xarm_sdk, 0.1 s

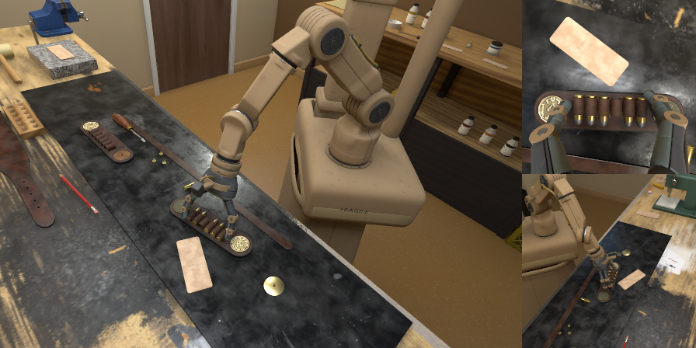R 278 -328 34, 36 -22 -91, -46 -89 3, 98, tips 0 -57 122, 10 51 124, -10 61 122. Camera 714 -256 583, -74 5 -67, -3 99 11
arm.set_servo_cartesian([277.6, -328.0, 33.8, 177.9, -24.9, -26.8])
arm.set_gripper_position(787)
arm.move_thumb(0.0, -56.6, 121.5)
arm.move_index(9.7, 51.1, 123.8)
arm.move_middle(-9.7, 60.6, 121.6)

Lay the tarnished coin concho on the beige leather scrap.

arm.set_servo_cartesian([277.8, -328.4, 33.6, 177.9, -24.9, -26.8])
arm.set_gripper_position(850)
arm.move_thumb(0.0, -61.6, 122.5)
arm.move_index(9.7, 58.1, 123.8)
arm.move_middle(-9.7, 62.6, 122.6)
